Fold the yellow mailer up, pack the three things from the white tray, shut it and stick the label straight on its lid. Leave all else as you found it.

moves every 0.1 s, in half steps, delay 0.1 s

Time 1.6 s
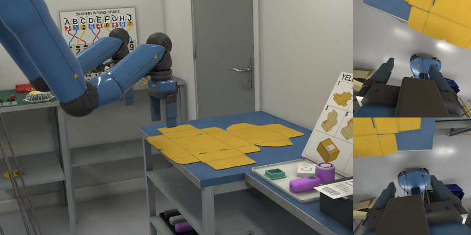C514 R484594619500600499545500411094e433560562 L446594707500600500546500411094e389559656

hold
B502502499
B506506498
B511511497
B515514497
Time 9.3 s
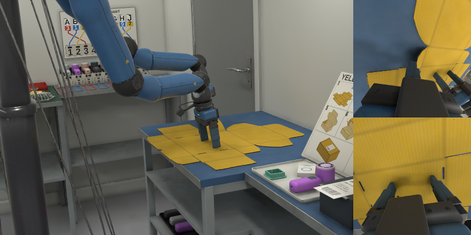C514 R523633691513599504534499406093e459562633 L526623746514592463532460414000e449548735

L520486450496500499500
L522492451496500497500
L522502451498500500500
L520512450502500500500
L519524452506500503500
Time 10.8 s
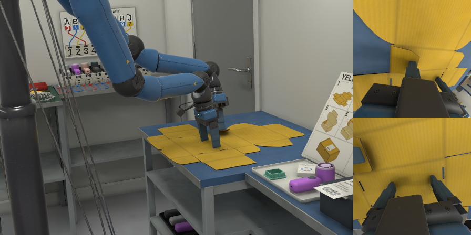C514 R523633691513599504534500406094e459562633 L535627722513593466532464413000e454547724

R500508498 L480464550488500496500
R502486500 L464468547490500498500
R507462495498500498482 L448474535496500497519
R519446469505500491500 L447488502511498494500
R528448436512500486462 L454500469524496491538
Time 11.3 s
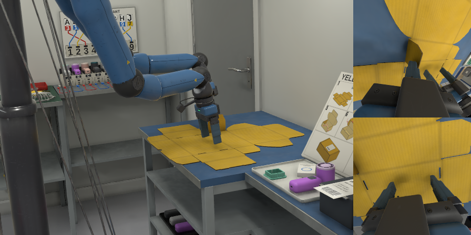C514 R525628690515599504535499406093e458563633 L526619732516591462532459415000e444554727

R539458419510502487500 L461508450527494494500
R549470418505502491466 L470510447527494498540
R562484425501502496500 L482516449524498502534
R571498434498504502476 L493522450522500503539
R576506441495504505500 L500526449521498505500
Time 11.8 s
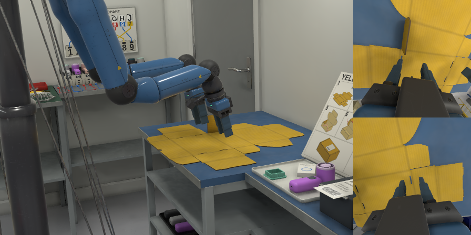C514 R540619667522597510533502405023e457565622 L517623717520597488534482408065e427564714

R575510445493502509477 L502526450521500507529
R563514461491498517500 L502522458517500507500
R550518477490496523500 L503518468515500506500
R547520485488496524500 L504518474513500506500
R536514489491498521500 L503522482509500505500
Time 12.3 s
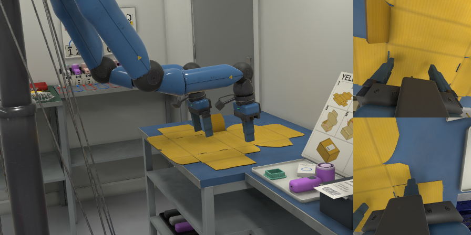C514 R556624657504600502534500406000e480554627 L518629707513599505535500406094e431563708

R517506496 L501528492
L500528498
L498522500
L498520502
hold
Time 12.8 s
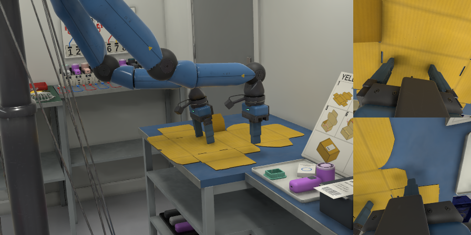C514 R558624657500600500534500406000e485550629 L519633706513599505535500406093e433561707

hold
hold
hold
hold
hold
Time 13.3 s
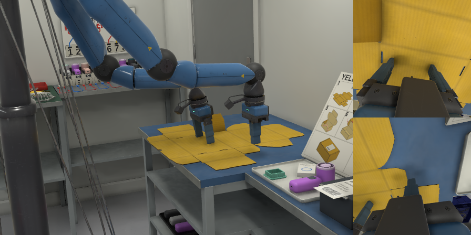C514 R558624657500600500534500406000e485551629 L519633706513599505535500406093e433561707

hold
R506502501
R506504501
hold
R504502501
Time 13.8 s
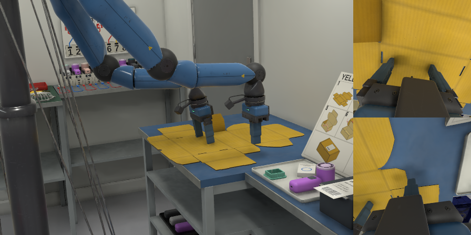C514 R558625657500600500534500406000e485550629 L519633706513599505535500406093e433561707

hold
hold
R502532498498500502500
R501558496
R500550500
R501532504
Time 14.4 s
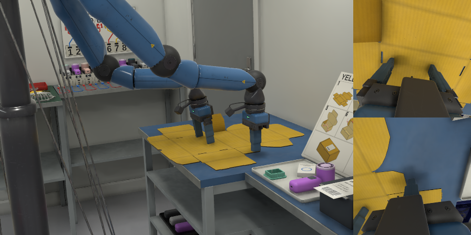C514 R558632656500600499534500406000e488548630 L519633706513599505535500406093e433562707

R498516512
R497508518
R495508517
R496508516502500502500
R498504512508500503500
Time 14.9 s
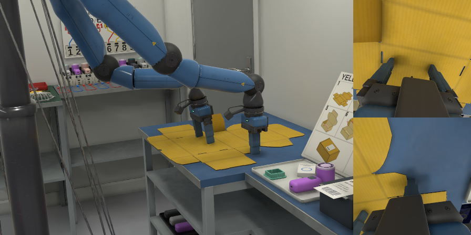C514 R558634659500600499534499406000e489547631 L519633706513599505535500406093e433561707

R499498508515500506500
R498492510521500507500
R498486510527498510500
R498484512527498510500
R496482514523500510500
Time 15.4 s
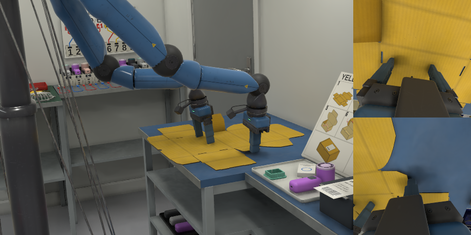C514 R557631659493598518534519408000e490548626 L519633706513599505535500406093e433562707

R495480517523500510500
R495478521525500510500
R491478529523500510500
R489480535519500507500
R485482544513500506500
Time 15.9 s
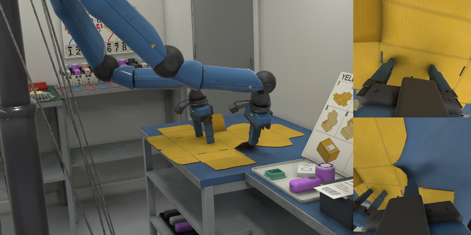C514 R556625662487593535532537413000e490548623 L519633706513599505535500406093e433562707

R485484548
R484484550504498503500
R484492550
R484502550
R484514550498500500500
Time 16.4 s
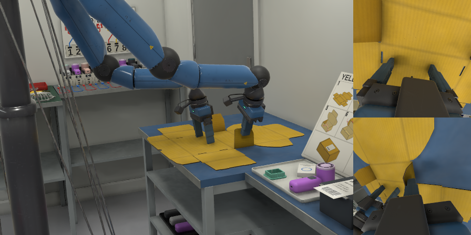C514 R551621676485591539532542415000e487549627 L519633706513599505535500406093e433561707

R485526548494500499500
R485532546492500497500
R487532545492500497500
R488530541492500497500
R491522531494500497500
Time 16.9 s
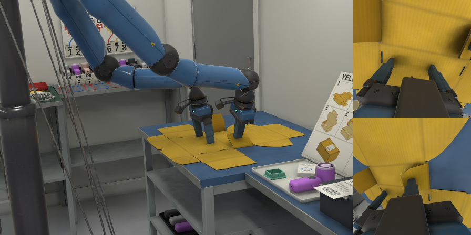C514 R547628688487593534532536413000e487548634 L519633706513599505535500406093e433562707

R495516521
R498510510498500500500
R504502501
R511486483504500503500
R517472466508500503500
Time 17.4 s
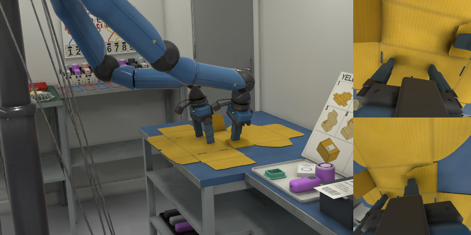C514 R545630692488594532533534412000e487545638 L519633706513599505535500406093e433561707

R519466454510500503500
R518464450510500503500
R505468442508500503500
R485474437506498501500
R453488448502484488500
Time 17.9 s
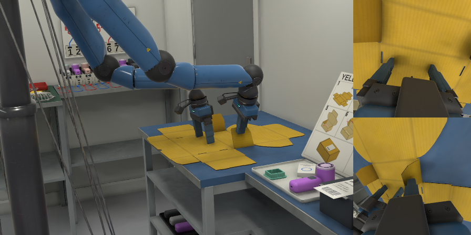C514 R548620678486591539532542415000e484552628 L519633706513599505535500406093e433562707

R429498465498470471500
R411504474495462465500
R400504479491454468500
R391506483488448472500
R388506493485442478500
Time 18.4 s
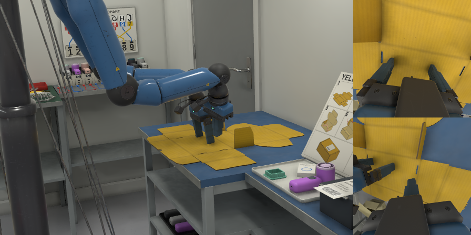C514 R522619668499595532571523433000e450568616 L519633706513599505535500406093e433561707

R388506503483436481500
R389506509483432481500
R387508509482428485500
R389512511481426489500
R395524514479422491500
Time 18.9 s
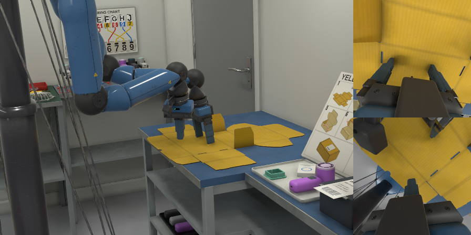C514 R493620670500599517598503483000e434570609 L519633706513599505535500406093e433561707

R402538519475420494500
R425540517476434498500
R464522509488466500500
R495506503498492502500
hold
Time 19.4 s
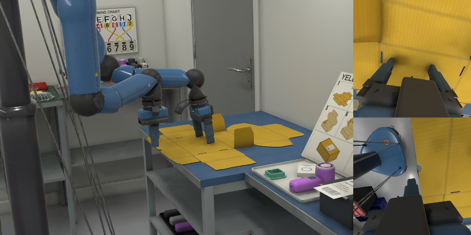C514 R474627673500600499594500535000e431570606 L519633706513599505535500406093e433561707

hold
hold
R501520504
R501538506502502502500
R503536505
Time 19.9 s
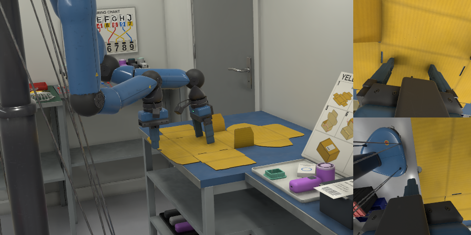C514 R474630673500600500594500535000e431570606 L519633706513599505535500406093e433561707

R510526503
R517516505
R521506505
R516500504
R508500503
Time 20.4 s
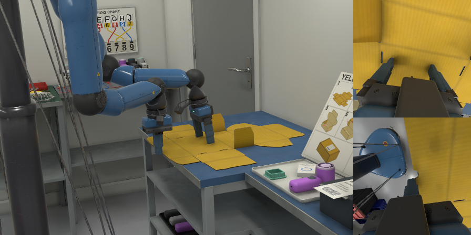C514 R476635675499600500594501534000e433570608 L519633706513599505535500406093e433561707

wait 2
R508500503
R512500504500500498500
R512496504501500492500
R511490506505500483500
R511484506510500471500
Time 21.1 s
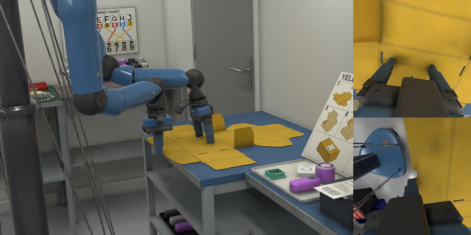C514 R477634675502600501594498534000e432570607 L519633706513599505535500406094e433561707

R511480506516500464500
R513478506517500458500
R515474506517502454500
R519472507517502454500
R523472510517500456500
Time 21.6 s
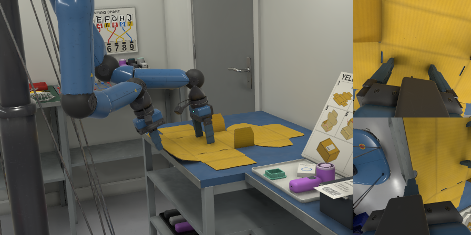C514 R478630675534593512588464532000e427569595 L519633706513599505535500406094e433562707

R526476512513500466500
R532478513510500477500
R540482514
R549486512
R559484497
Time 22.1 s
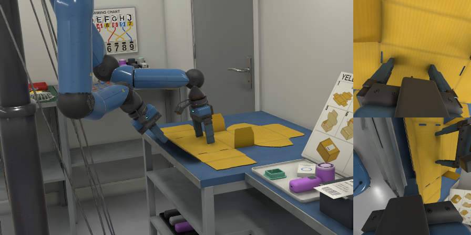C514 R484623677557580520575440527000e427567589 L519633706513599505535500406094e433561707

R568484478500500502500
R576492469
R580500470500502502500
R573512487497502504500
R560522505
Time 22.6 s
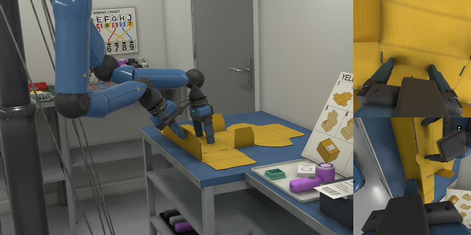C514 R503621672554581521577442527000e424569597 L519633706513599505535500406094e433561707

R550524514498502502500
R543520513497502504500
R533512509
R521506505
R498500498500500498500 L496520501504500503500
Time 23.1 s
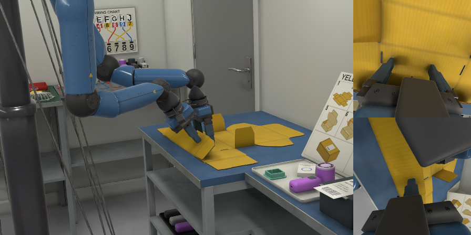C514 R512625675552583519578445528000e429569604 L519633706513599505535500406094e433561707

R479490491501500496500
R460484484501500496500
R448480482501500496500
R436486482501500496500
R434496480504502499500
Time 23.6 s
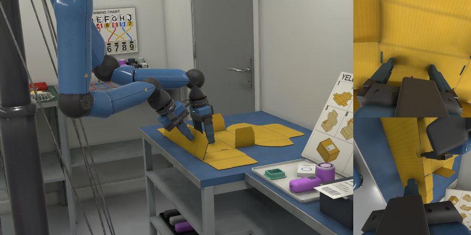C514 R504621672555581520576442528000e424568596 L519633706513599505535500406094e433562707

R469510449512514514500
R509518414522528528500
R525520403528536527500
R528518407529538523500
R544510436521526519500
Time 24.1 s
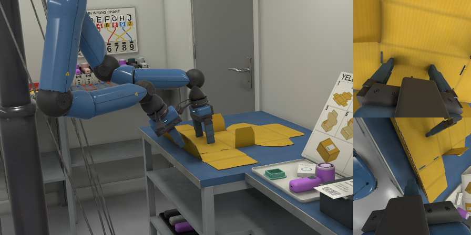C514 R499624652546585524588452500000e407564591 L519633706513599505535500406094e433562707

R562502475510510516500
R563500514505502517500
R552500540507498523500
R550504554508498528500
R553504563508498529500
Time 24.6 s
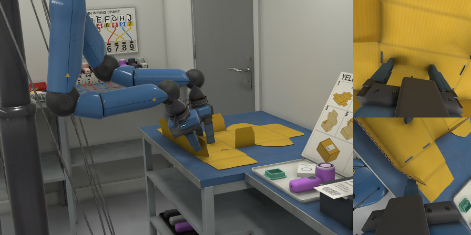C514 R511625650534589530594468489000e418568602 L519633706513599505535500406094e433562707

R532512566503500531500
R502520563499500532500
R478522553493500529500
R469518542488502524500
R468512540489500521500
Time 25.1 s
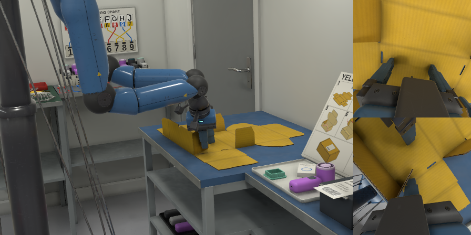C514 R515628667507595531599496489000e440569612 L519633706513599505535500406094e433562707

R471506542491500517500
R478502537494500511500
R488500523
R510500489505500497500
R535500455508500487500
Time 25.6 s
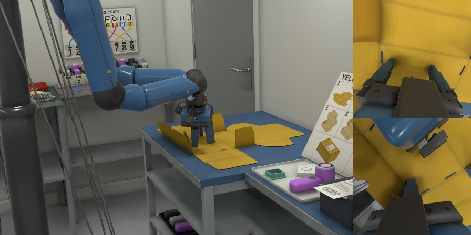C514 R509629676496597524599508488000e445569616 L519633706513599505535500406094e433561707

R545496442511500479500
R544486448514500474500
R530482450510500471500
R516480450504500472500
R507488467501500482500
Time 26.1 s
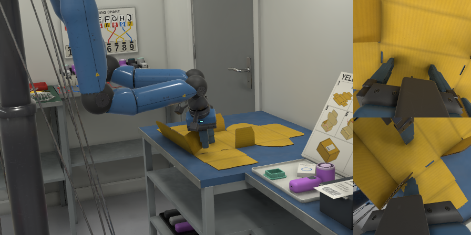C514 R517626661516593534598487488000e433570609 L519633706513599505535500406094e433562707

R504496488
hold
hold
hold
hold
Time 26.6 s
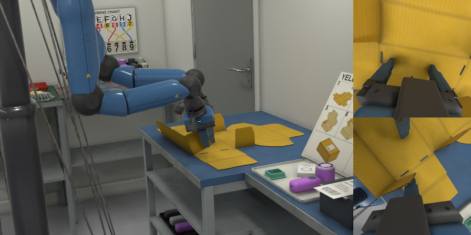C514 R518625658521592534598482488000e431570608 L519633706513599505535500406094e433562707

R537502496493494495519
R570504493487490492538
R581504498483488493500
R580504508483484495540
R576504520482480497540
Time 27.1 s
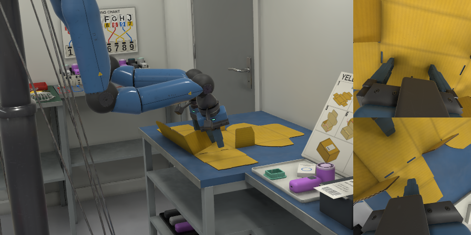C514 R534625658523594526597476501013e446569614 L519633706513599505535500406094e433562707

R575506526480480499540
R572510531480478501540
R565512536479476507540
R545512533482480513537
R528510529483486516500
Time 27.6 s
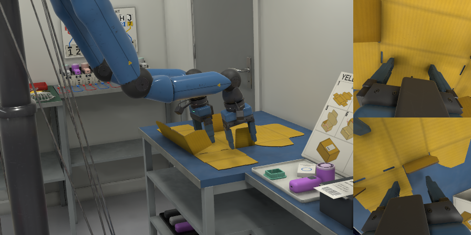C514 R550627666516598513595481523078e466562623 L519633706513599505535500406094e433562707

R520512525483488518500
R520512525485486520500
R514508528487488516500
R498504536493494509500
R484504536
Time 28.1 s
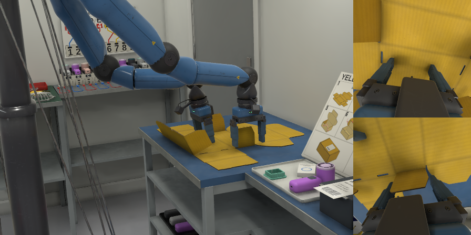C514 R554629674499600500593501536094e488545638 L519633706513599505535500406094e433561707

R483504522
R485502506
R490498498
R492492497
R490486497
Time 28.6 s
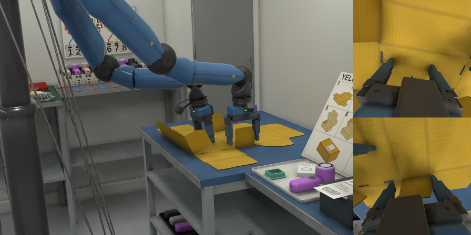C514 R550629677500600500593500536094e485547638 L519633706513599505535500406094e433561707

R485480494
R479474491
R474474488
R466476485
R458480481497500508500
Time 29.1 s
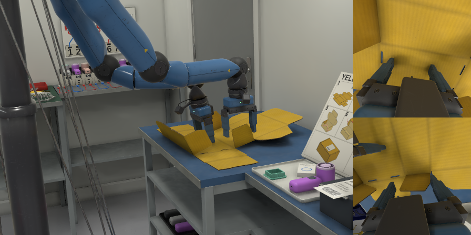C514 R546619676502600501593498536094e477554634 L519633706513599505535500406094e433561707

R450482480494500513500
R447486478493500519500
R443492477492500523500
R443502475490500525500
R447510478488500524500
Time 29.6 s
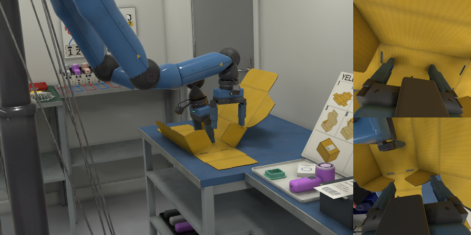C514 R535612671492600498593508535094e471558631 L519633706513599505535500406094e433561707

R451516478488500526500
R452520481490498529500
R456522483492498525500
R458524483494500515500
R466526487497500504500
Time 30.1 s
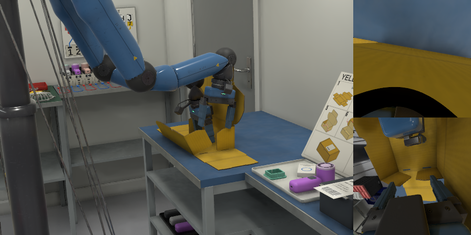C514 R524611667480598493591521534094e468560630 L519633706514599506535500406094e433562707

R475528490503498496497
R479532491503498494483
R485530494500500498500
R492530497500500500470
R504532501502500498500
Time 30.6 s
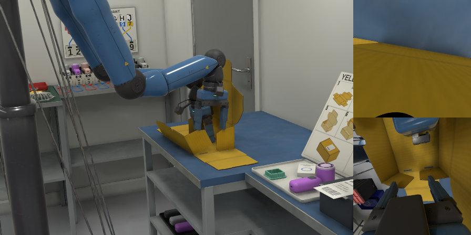C514 R521613666489599496593511535075e461563626 L519633706514599506535500406094e433561707

R508530503503500496493
R509530507503500494500
R508530513505500493500
R505532519505500491500
R501532520503500494508
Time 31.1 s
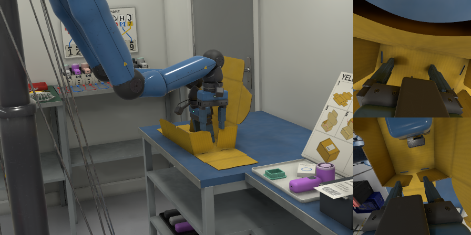C514 R523613668496600498593505535058e461564626 L519633706514599506535501406094e433561707

R497534520502500498500
R495534519
R493534517
R496532512
hold
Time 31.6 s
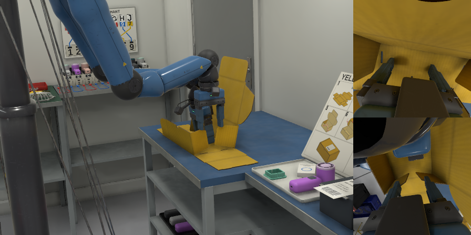C514 R522614674500600500593500536064e459564627 L519633706514599506535500406094e433561707

R501530496
hold
hold
hold
R501528494497500504486 L496498499
R501530494497500506500 L494476499502500500485
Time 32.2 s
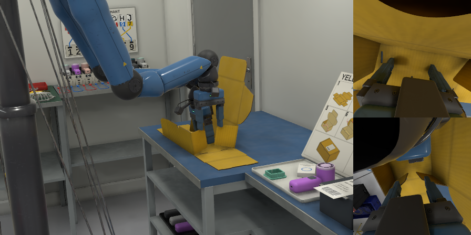C514 R522614675500600501593500536064e459564628 L519633706514599506535501406094e433561707

R499532492495500509500 L493448507504512484500
R498534490494502513500 L482436513507528469500
R497532491494502513500 L473430518508536461500
R499530492495502509500 L458422526514540462484
L445420532522544463468
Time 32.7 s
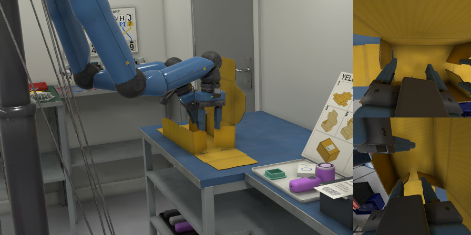C514 R521615675493600498593507536048e461563629 L512617709537593505515500401072e415568709

L430436536527544472500
L415458538531542481481
L403482536534540491500
L400504533533538499483
L413528529532538505500
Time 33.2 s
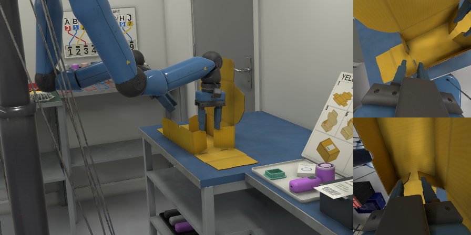C514 R521615675492600498593508536048e462562629 L488604718557582509477526406024e380568709

L434550522533538511483
L466578511532542517500
L495594507528544518500
L524572530512528514500
L545538551494510511500
